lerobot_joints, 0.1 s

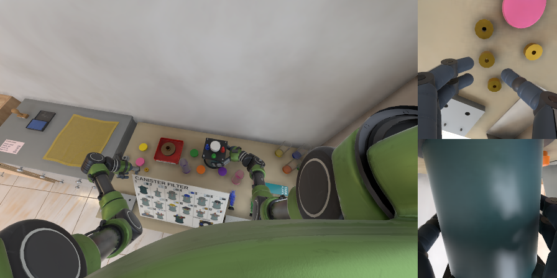R joints 25 -6 57 -74 57 -48, 442 -139 75, 33 92 -21, -94 33 0, 99, tips 0 -57 145, 12 60 146, -12 59 147. L joints 26 6 75 36 -100 64, 447 333 59, 0 0 -100, 0 -100 0, 34, tips 0 26 145, 12 -25 146, -12 -25 146. Torso joints 759. Base. Head -14 63. Camera 90 -13 985, 44 -11 -89, -25 -97 0
{"right_j1.pos": 24.5, "right_j2.pos": -5.8, "right_j3.pos": 57.4, "right_j4.pos": -74.0, "right_j5.pos": 56.6, "right_j6.pos": -48.3, "right_grip.pos": 79, "right_thumb_x.pos": 0.0, "right_thumb_y.pos": -56.6, "right_thumb_z.pos": 145.5, "right_index_x.pos": 11.5, "right_index_y.pos": 60.0, "right_index_z.pos": 146.3, "right_middle_x.pos": -11.5, "right_middle_y.pos": 59.4, "right_middle_z.pos": 146.6, "left_j1.pos": 26.4, "left_j2.pos": 6.2, "left_j3.pos": 75.1, "left_j4.pos": 35.8, "left_j5.pos": -99.6, "left_j6.pos": 63.6, "left_grip.pos": 27, "left_thumb_x.pos": 0.0, "left_thumb_y.pos": 26.0, "left_thumb_z.pos": 145.1, "left_index_x.pos": 11.5, "left_index_y.pos": -25.0, "left_index_z.pos": 146.4, "left_middle_x.pos": -11.5, "left_middle_y.pos": -24.8, "left_middle_z.pos": 146.3, "t1.pos": 758.6, "forward.pos": 0.0, "left.pos": 0.0, "turn_left.pos": 0.0, "pan.pos": -14.4, "tilt.pos": 62.9}

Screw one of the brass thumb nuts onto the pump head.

{"right_j1.pos": 24.7, "right_j2.pos": -5.3, "right_j3.pos": 55.5, "right_j4.pos": -73.4, "right_j5.pos": 56.5, "right_j6.pos": -50.3, "right_grip.pos": 67, "right_thumb_x.pos": 0.0, "right_thumb_y.pos": -14.3, "right_thumb_z.pos": 140.7, "right_index_x.pos": 11.5, "right_index_y.pos": 22.3, "right_index_z.pos": 144.6, "right_middle_x.pos": -11.5, "right_middle_y.pos": 21.2, "right_middle_z.pos": 144.9, "left_j1.pos": 25.9, "left_j2.pos": 6.2, "left_j3.pos": 75.0, "left_j4.pos": 35.9, "left_j5.pos": -99.4, "left_j6.pos": 64.1, "left_grip.pos": 27, "left_thumb_x.pos": 0.0, "left_thumb_y.pos": 26.3, "left_thumb_z.pos": 145.2, "left_index_x.pos": 11.5, "left_index_y.pos": -25.3, "left_index_z.pos": 146.5, "left_middle_x.pos": -11.5, "left_middle_y.pos": -24.7, "left_middle_z.pos": 146.1, "t1.pos": 757.5, "forward.pos": 0.0, "left.pos": -0.1, "turn_left.pos": 0.0, "pan.pos": -14.3, "tilt.pos": 62.9}
